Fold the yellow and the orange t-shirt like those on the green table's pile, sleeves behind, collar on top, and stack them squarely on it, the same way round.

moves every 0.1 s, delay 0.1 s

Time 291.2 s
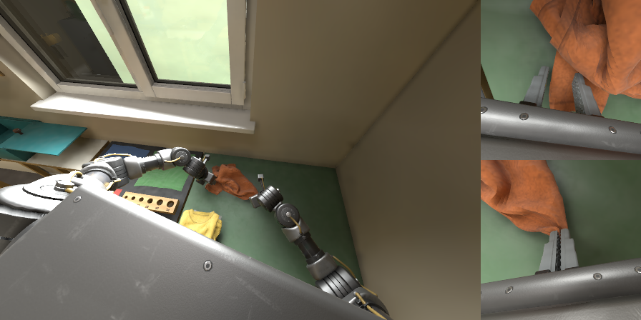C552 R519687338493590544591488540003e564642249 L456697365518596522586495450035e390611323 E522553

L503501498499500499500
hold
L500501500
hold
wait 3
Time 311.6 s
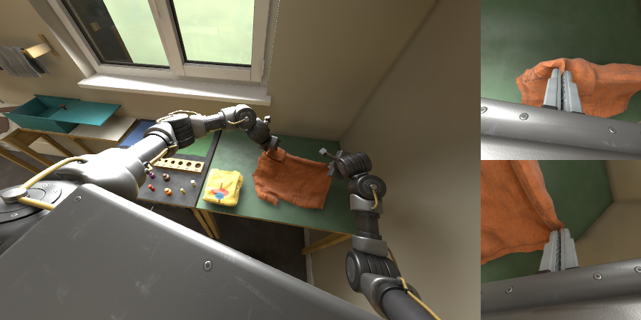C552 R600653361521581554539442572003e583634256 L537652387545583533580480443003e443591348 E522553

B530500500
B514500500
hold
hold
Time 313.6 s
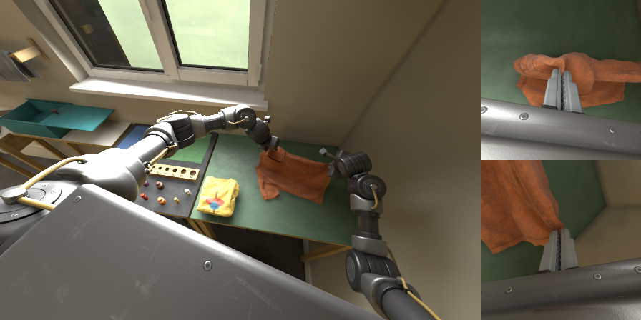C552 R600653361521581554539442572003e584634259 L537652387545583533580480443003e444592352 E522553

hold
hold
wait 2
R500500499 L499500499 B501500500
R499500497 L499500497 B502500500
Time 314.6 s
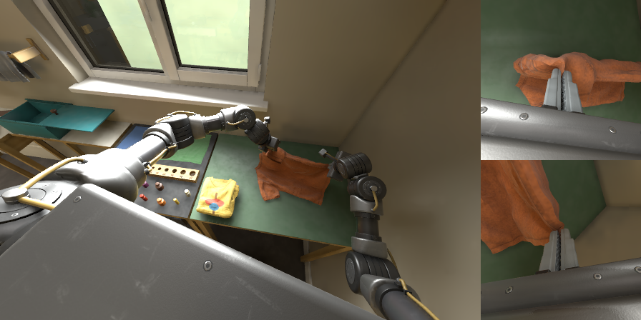C552 R599653360521581554539442571003e584634258 L536652386545583533580480443003e444592352 E522553

R496500490 L496500490 B511500500
R495500488 L495500488 B512500500
R495500486 L495500487 B513500500
R494500485 L494500485 B514500500
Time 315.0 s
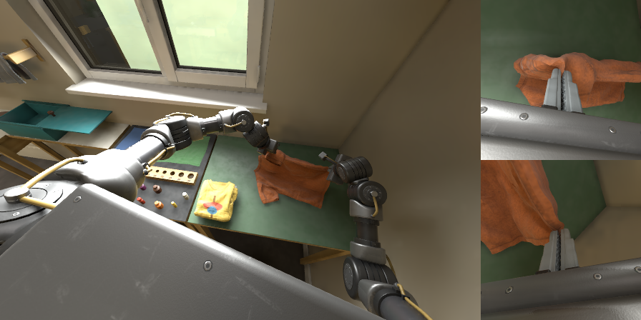C552 R598653356521581554539442572003e582636255 L535652382545583533580480443003e441593351 E522553

R494501485 L494500485 B515500500
R494500485 L493500485 B516500500
R493500484 L493500484 B516500500
R493500484 L493501483 B516500500
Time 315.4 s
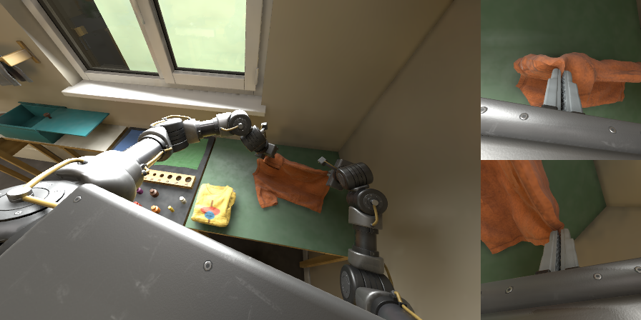C552 R595653350521581554539442571003e579639250 L532652376545583533580480443003e438595351 E522553

R493500483 L494500483 B517500500
R494500483 L493500483 B517500500
R494500483 L494500484e495500500 B516500500
R494500485 L494500485 B515500500
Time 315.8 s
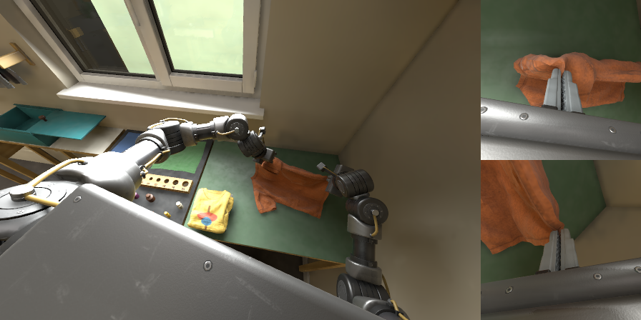C552 R593653343521581554539442571003e576641245 L530652369545583533580480443003e436597350 E522553

R494500485 L494499485 B515500500
R494500485 L494500485 B514500500
R494500487 L495501486 B513500500
R495500489 L495500488 B511500500
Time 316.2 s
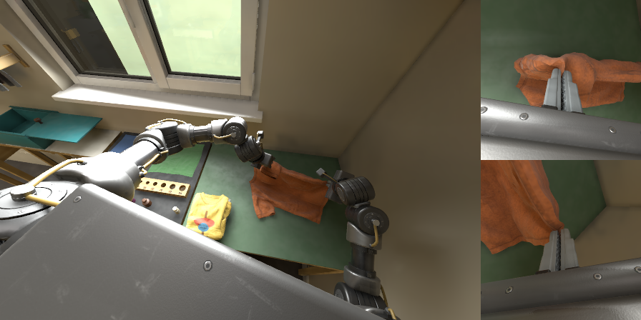C552 R590653337521581554539442571003e573643240 L527652363545583533580480443003e434597349 E522553

R496500490 L495500490 B510500500
R496499490 L496499491 B509500500
R497499492 L497500493 B507500500
R498500494 L498500494 B505500500
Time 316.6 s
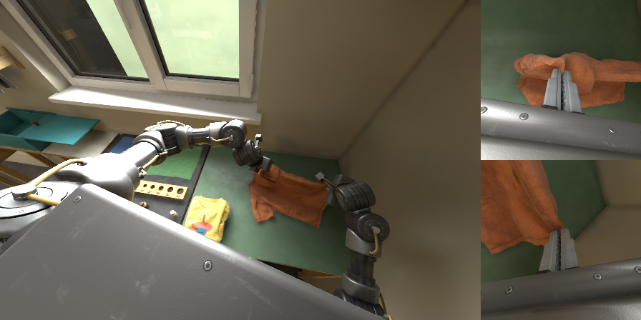C552 R589653333521581554539442571003e572644236 L526652359545583533580480443003e433598349 E522553

R499500496 B504500500
L499499498
hold
hold
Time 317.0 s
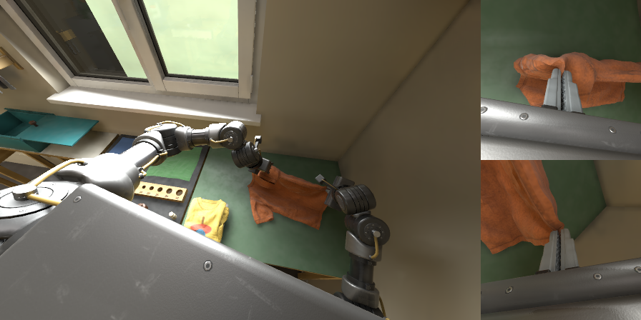C552 R588653331521581554539442572003e571645235 L525652358545583533580480443003e433598349 E522553

hold
hold
hold
hold
hold
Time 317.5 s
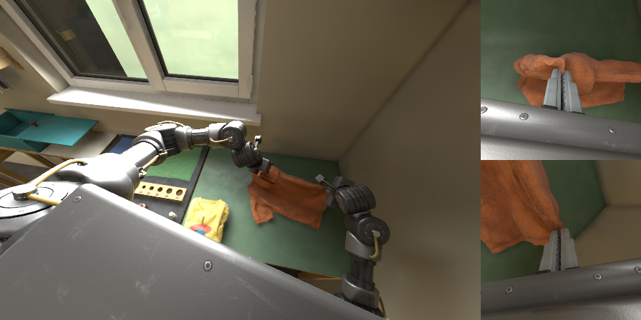C552 R588653331521581554539442572003e571645235 L525652358545583533580480443003e433598349 E522553

hold
R501504503499500500500 L501504503500500501500
R503509507498500501500 L503509507499500502500
R505512510497500501500 L505513510499500503500
R505515512496500502500 L506515512499499503500
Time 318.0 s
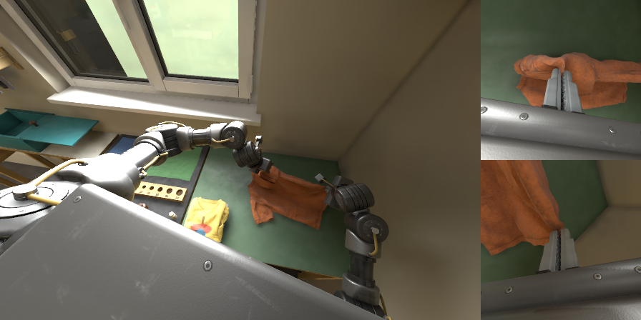C552 R589655333521582553539443572003e572644236 L526654360544584532580481443003e434599349 E522553

R505517514496500502500 L506517513499499504500
R506519515496500502500 L506519515498499504500
R507521516495499502500 L507521517498500504500
R508523518495499502500 L508523518498500504500
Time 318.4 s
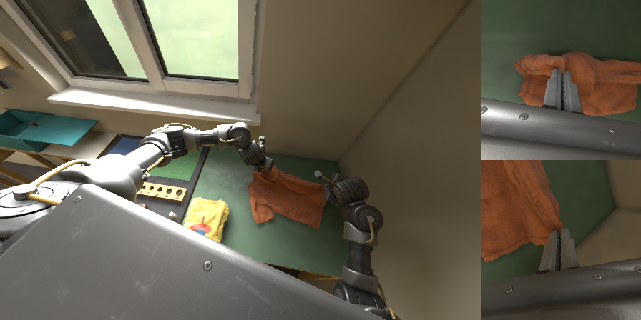C552 R591662339518586548541449576003e574643241 L528661365539587531581484444003e438600348 E522553

R507525519495499502500 L508525518497499504500
R508524519495499502500 L507525518497498504500
R508523518496499502500 L507524518497497504500
R507521516496499502500 L506521516498496503500
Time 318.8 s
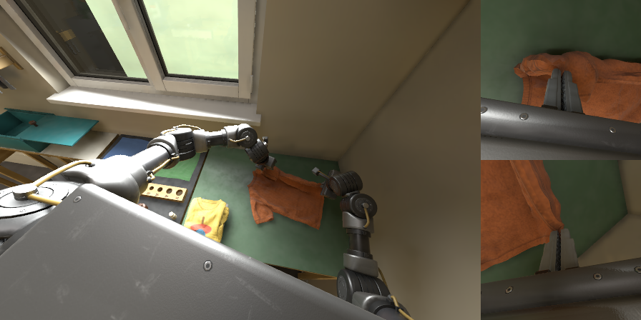C552 R594672346515589542541455580003e577640248 L531671372534590528583486446003e445601347 E522553

R506519513497499501500 L506519514498496502500
R505516512497498501500 L505517512498496502500
R504514510 L504514510498496502500
R504511508498499501500 L503511509498497502500
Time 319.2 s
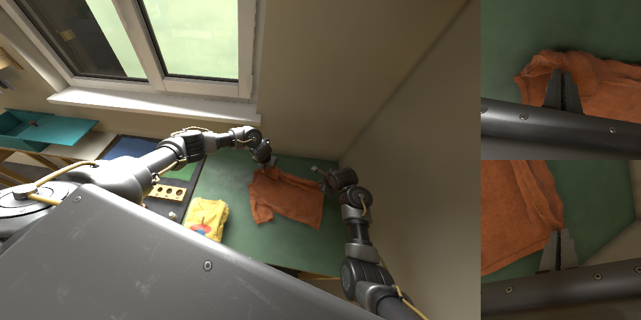C552 R596679352513591538540460582003e580637254 L534679378529592526586487451003e452602345 E522553

R503507505 L502507506
hold
hold
hold
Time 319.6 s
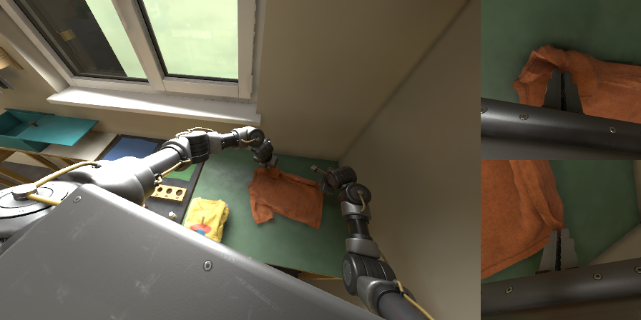C552 R597682354512592537540461583003e581635257 L534681380528593525587487453003e456602344 E522553

hold
hold
hold
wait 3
R500501499499500500500 L499500497499497499500
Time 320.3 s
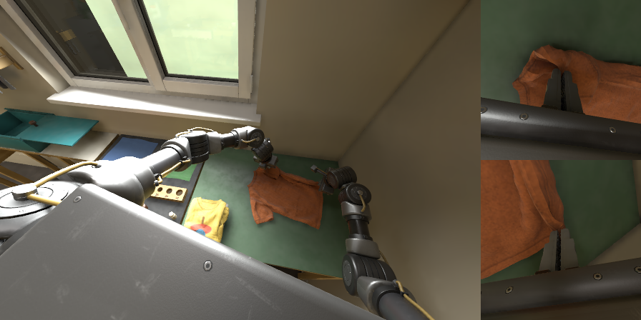C552 R597682354512592537540461583003e582635257 L534681380528593525587487453003e456602345 E522553

R501503498498500501500 L500501494497494498500e498501500
R502505497496499501500 L500502490496491498500
R502506496496500501500 L500502488495490498500
R503507495495500501500 L499504486494488498500
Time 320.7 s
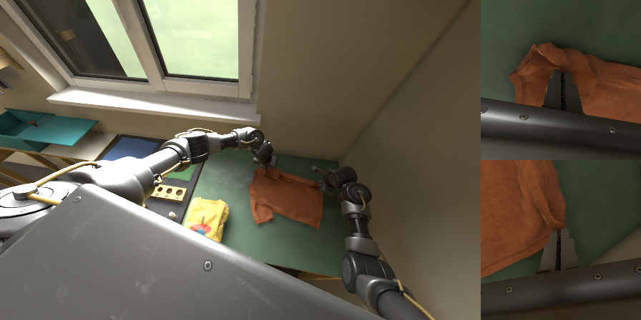C552 R598683353511593534540464585003e581635258 L534681377528593524590483461003e456602344 E522553

R503509494494500501500 L499505485493487498500
R503511494493500501500 L499507484493486499500
R503513493493500502500 L499510482492486499500
R503514493493499502500 L499513482492486500500
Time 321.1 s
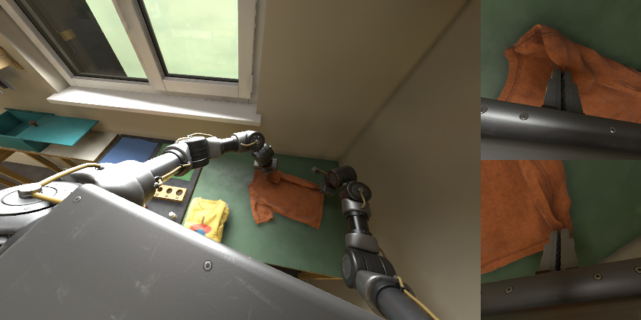C552 R599687351510596527540472587003e582634260 L534683371526594520595478479003e456606342 E522553

R503515493493499501500 L498516483492487502500
R502515493494499500500 L499517485493488503500
R502514493494499500500 L499517487494490503500
R502512495495498501500 L499516488495491503500
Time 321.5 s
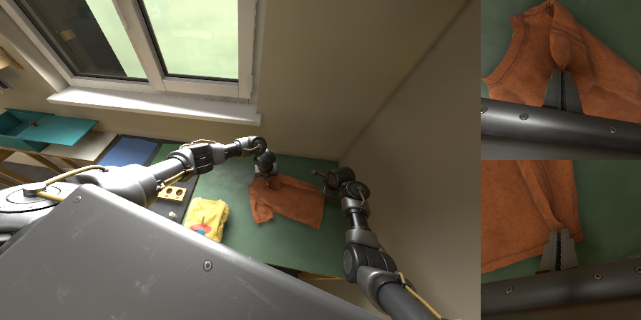C552 R600693348508598518539480590003e582632263 L533690365521597515598479498003e459610338 E522553

R502510496496498501500 L499513491496493503500
L500508495498496502500
R500503498499500500500 L500503498
hold
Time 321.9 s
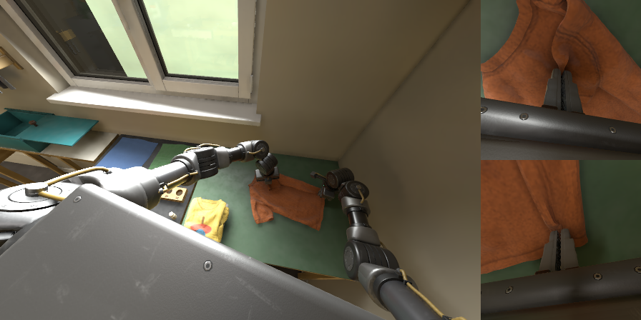C552 R600696346507599514538485591003e583631265 L533694362516598512598483506003e463612335 E522553

hold
R500500500
R500500499 L499500499
R499500497 L498501496
R498500494 L497501493
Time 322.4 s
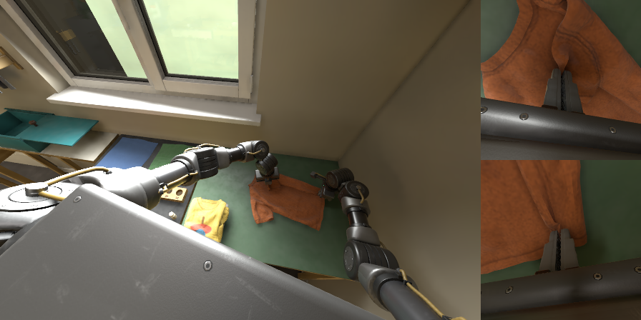C552 R600696346507599514538485591003e583631265 L533694361517598512598483506003e463612335 E522553

R497500493 L496501491
R498500494 L497501493
R499500497 L498501496
hold
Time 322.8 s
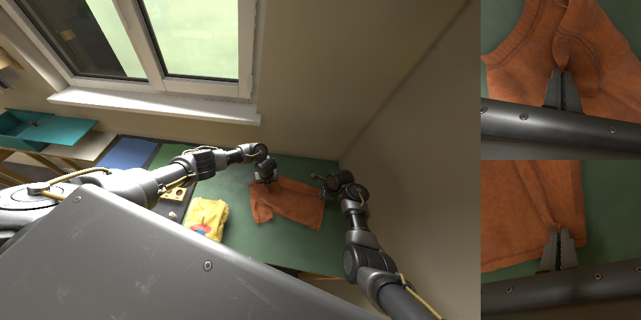C552 R600696344507599514538485591003e583632262 L532695359517598512598483506003e461614335 E522553

hold
hold
R498500497500500500533 L497499500500500500533
R497500494 L493499499
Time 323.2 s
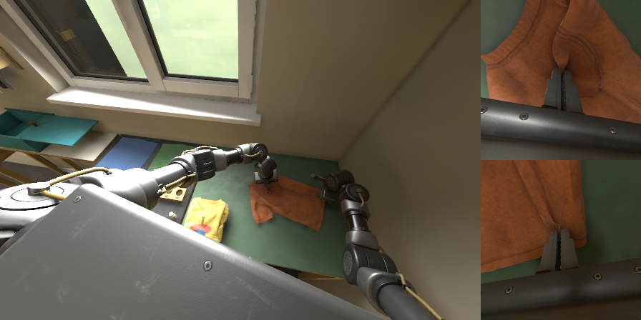C552 R600696344507599514538485591003e582633262 L532695358517598512598483506003e461614334 E522553

R496500491 L491499499
R497499491 L491499499
R497497492 L491498500
R497496493 L492496499e492498504
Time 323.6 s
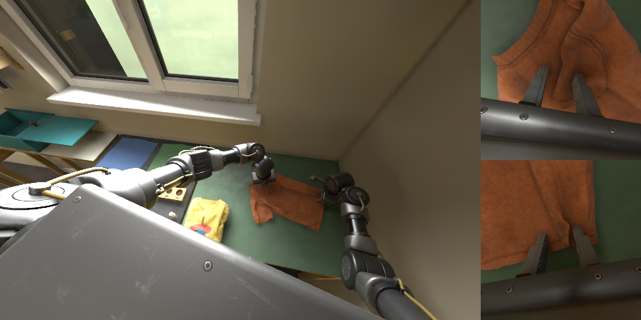C552 R598696341507599514538485591036e581634259 L528694358517598512598483506036e458614335 E522553

R497495493 L493495499
R497495494 L493495500
R498497495 L494497500
hold
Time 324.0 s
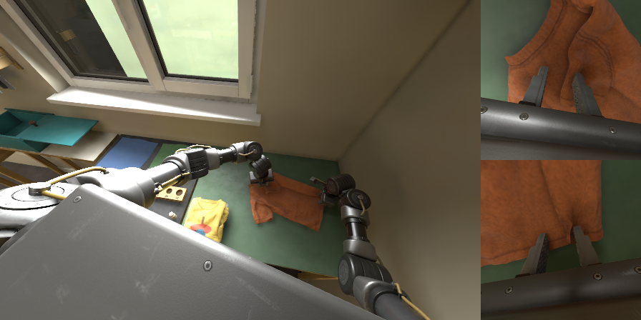C552 R597694338507599514538485591036e579636257 L525693358517598512598483506036e454614336 E522553

hold
hold
R499497498500500499504 L498496500500503500506
R498495495 L496492500501506500500
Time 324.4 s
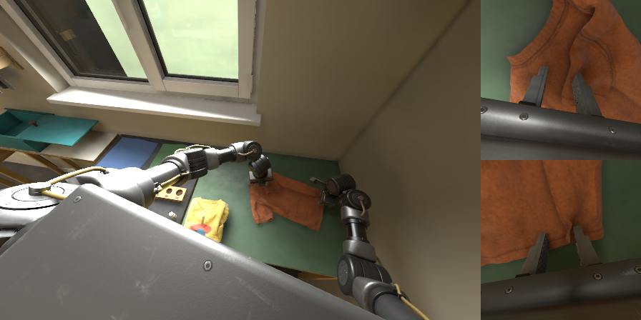C552 R597694338507599514538485591036e579636256 L525693358516598512598483506036e454614336 E522553

R497493493499500498500 L494489500502508500500
R496494492 L493489499502508500500
R496494492499500498500 L494489499502509500500
R497494492 L495489499502509500500
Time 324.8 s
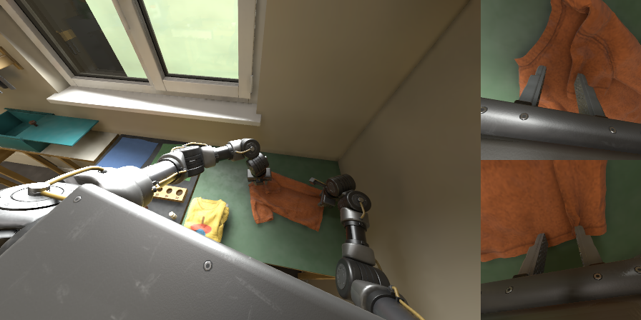C552 R596692335509599513538485591040e578638254 L523688358518598512598483495042e451613338 E522553

R497494492499500499500 L497491498502510501500
R497494492 L498492497502511500500
R497494493500500499500 L499493495502512500500
R497494493 L499493493502513500500
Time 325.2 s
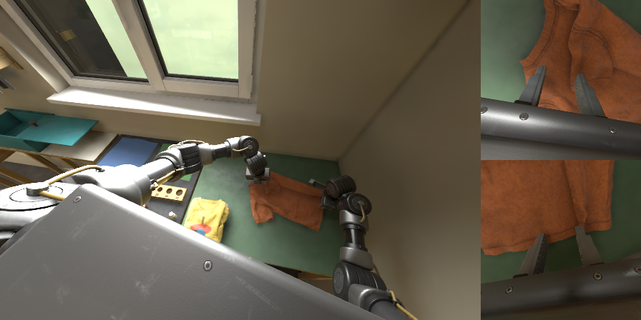C552 R595689332510599512538485591040e575639252 L522685357519597513597483481042e448612339 E522553

R497494492500501499500 L499492491502514500500
R497494491 L499492489502515499500
R497493492500500499500 L499492487502516499500
R497492492 L498493485502517499500
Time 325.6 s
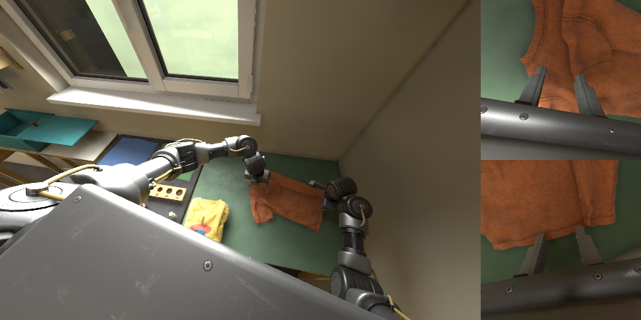C552 R594687329512599512538484591040e573640249 L521682353522597511591483462042e445611340 E522553

R497493491501500499500 L498493483502518498500
R497493491501500499500 L498493481502519498500
R497493492 L498493479503520498500e490497502
R497494492501500499500 L498494478503520498500
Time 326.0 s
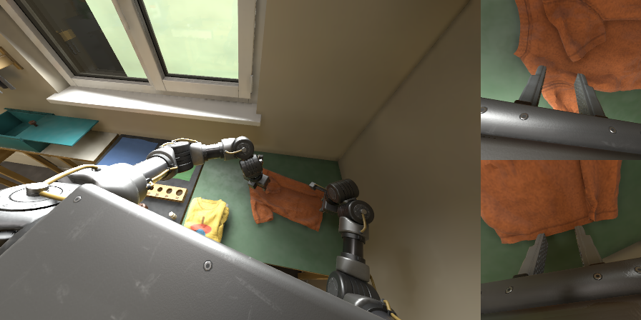C552 R592684325513598513537483591040e570642246 L521679346528596508576483438042e441610341 E522553

R497495492 L498494477503521498500
R497495491 L498495477503521498500
R496496491 L498496477504521499500
R496497490 L498498478505521499500
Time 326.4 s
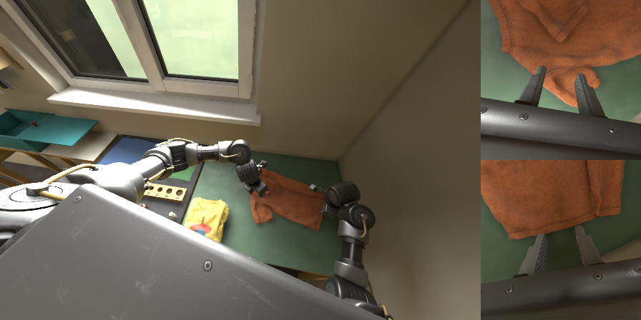C552 R591682322514598514538482591040e568643243 L520677338531595505558485420042e438610341 E522553

R496498490 L498498480505520500500
R497499490 L497499482505519500500
R496500491 L497500483504519501500
R496501491 L497502484504519501500
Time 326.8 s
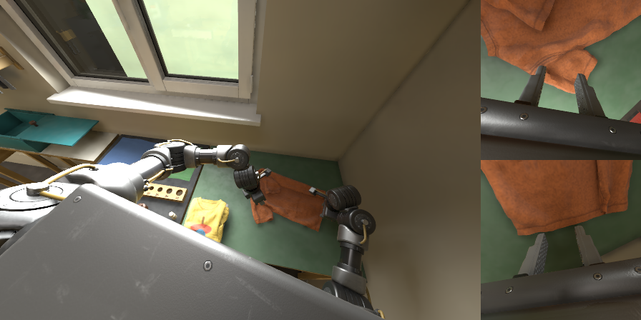C552 R590681319514598514538482591040e565644241 L519677330533595503534491407042e437611341 E522553

R496501491499500500500 L498502485504518501500
R496501491 L498503486505517501500
R496501491498500500500 L498504486504517501500
R496502491 L498504487504516501500
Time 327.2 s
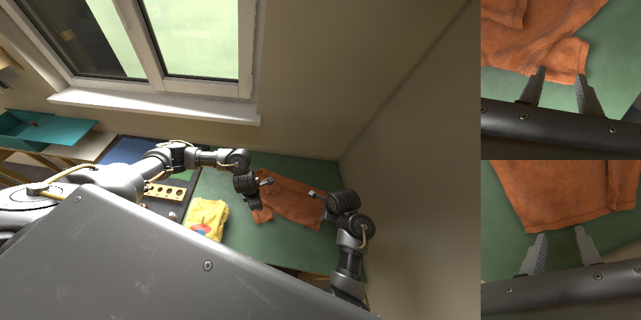C552 R588682315514598513538482591040e563645238 L518678324531595501511497401042e437611340 E522553

R497502492498500501500 L498504488504515501500
R497502493498500501500 L498505489504514501500
R497502493498500501500 L498505490503513501500
R497502493498500501500 L499505491502512501500
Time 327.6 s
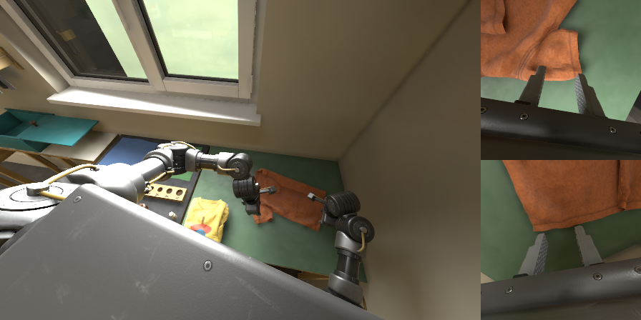C552 R587683312513599510538486592040e561645236 L517680319530595499488503401042e438612340 E522553

R498502494498500501500 L499505491502511501500
R498503494 L498505492503511501500
R498503494498500500500 L498505492503510501500
R497503494498500500500 L499505493502510501500
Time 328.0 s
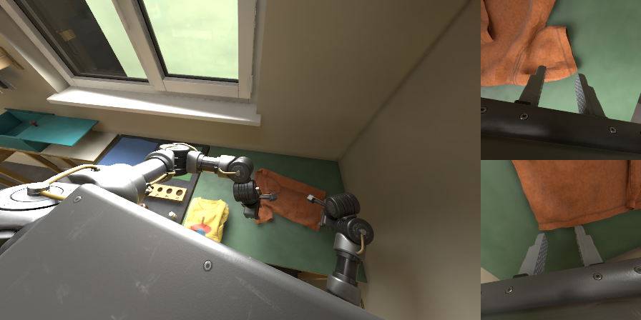C552 R586683310512599508538488592040e559645235 L517681316529596498475506403042e439612339 E522553

R498502495498500501500 L499505493502509501500
R498503496 L499504494502508501500e504499501
L499503496501505501500e503498502
R499501499
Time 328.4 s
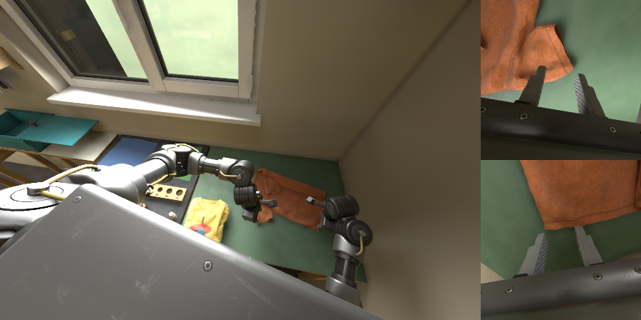C552 R585684308511599506538490592040e559646234 L516683314527596497464508407042e441613339 E522553

hold
hold
hold
R499505499499500500500 L500505499
R498510498498500501500 L501511498499500500500
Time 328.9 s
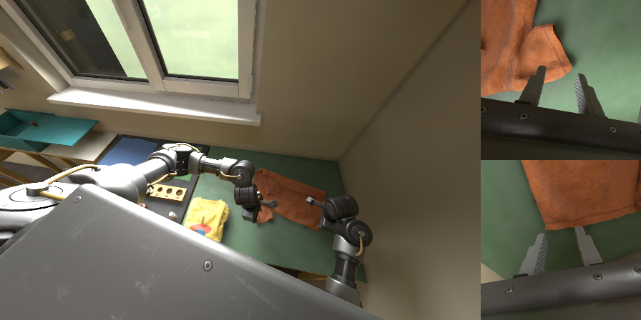C552 R585685308511599506538490592040e559646234 L516683314527596497463508407042e441612339 E522553

R498516497498500502500 L501517498499500501500
R497519496498501502500 L502520498498500501500
R496521496498501502500 L502522497498500502500
R496521496497500502500 L501522497
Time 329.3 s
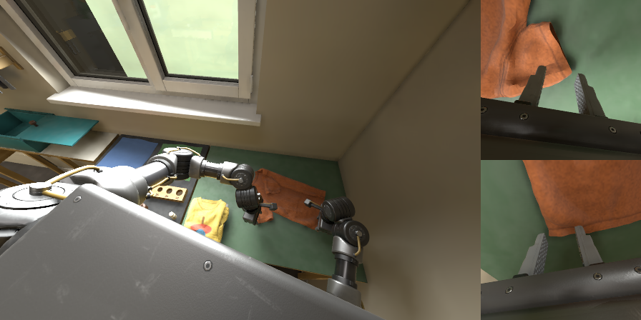C552 R584691306509600503539494592040e560646233 L517690313525597495463505407042e441615337 E522553

R497518496498500502500 L501519498499501501500
R498514497498500502500 L501515498499501501500
R498508498 L501508499
hold
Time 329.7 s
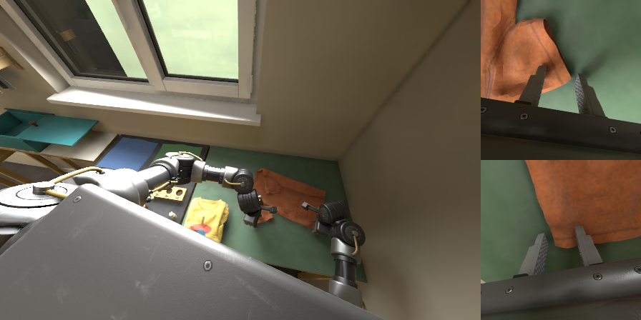C552 R583698305506600500539497592040e562646232 L517697312524597493462503408042e442618334 E522553

hold
hold
R501500502501500500492 L501501502500499500491
R501500504502500499500 L502501504501499499500
hold
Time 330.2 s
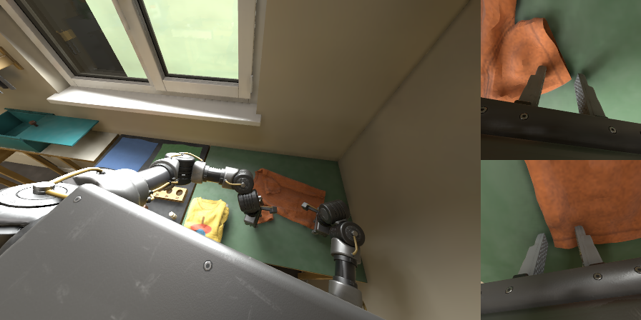C552 R583698305506600501539497592040e562646232 L518698312524597494462503407042e442618334 E522553

hold
hold
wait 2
R501501502501500500490 L501501502501501500490
R502501503501500500490 L501501504501500500490
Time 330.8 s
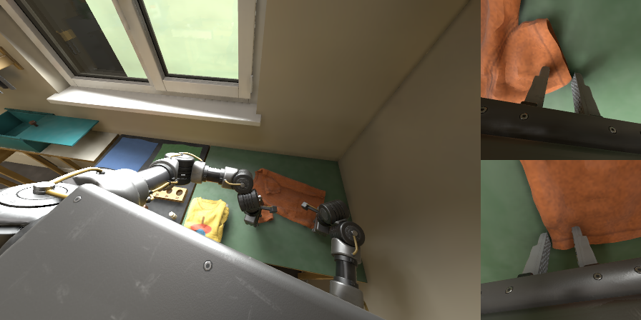C552 R583698306507600502539495592032e563646232 L518698313525597495463504407033e442618334 E522553

R502500503501500500500 L501500504501500500490
hold
hold
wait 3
R501500502502500499493 L501501502502500499493
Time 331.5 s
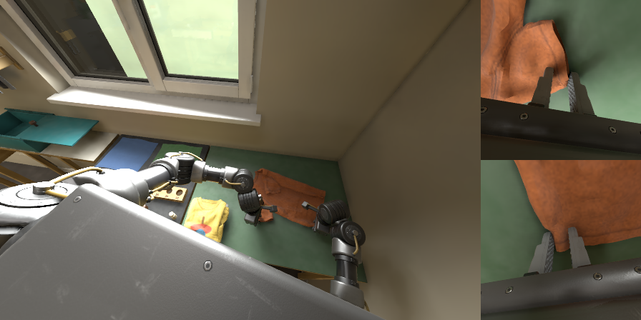C552 R584698307507600503539494592022e564646232 L518698314525597496462505408023e442618334 E522553

R501500503503500499500 L502501503503500499500
R501500503502500499500 L501501503503500499493
hold
hold
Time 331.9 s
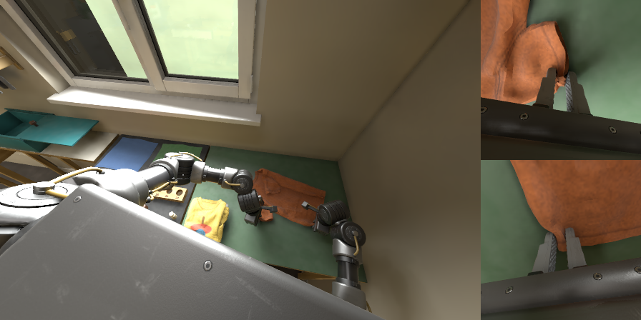C552 R584698308508599506539491592015e565646231 L519698315526597499462509408016e442618334 E522553

hold
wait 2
R501501501502500499492 L501501502502500499492
R501501502504500499492 L501500503503500499492
R501500502503500499492 L501501503503500499492
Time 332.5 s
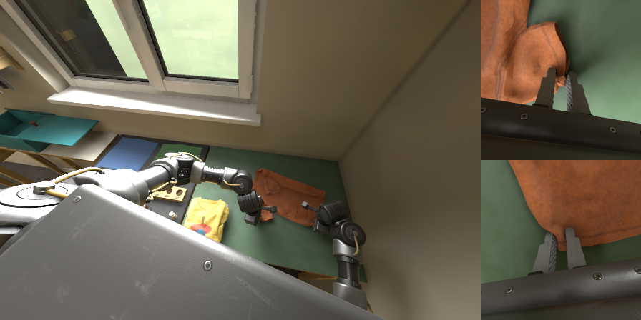C552 R584698308509599507539490592016e566646231 L519698315526596500462510408016e442618334 E522553

R501501501501500499494 L501501501501500499493
hold
L500501500500500500500
hold
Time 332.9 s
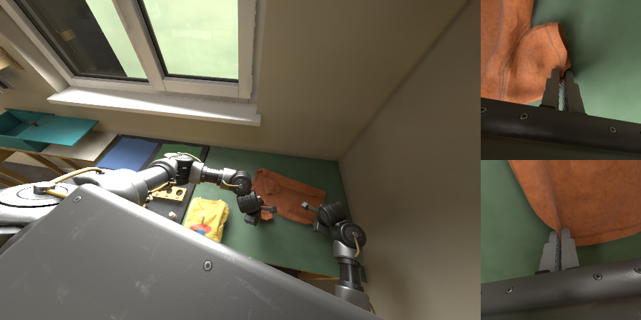C552 R584698309510599509539488591004e568646229 L519697316527596502463512408005e441619334 E522553

hold
R500500500
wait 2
R500499500 L500497500
R501498501501500500500 L501492500501500499500
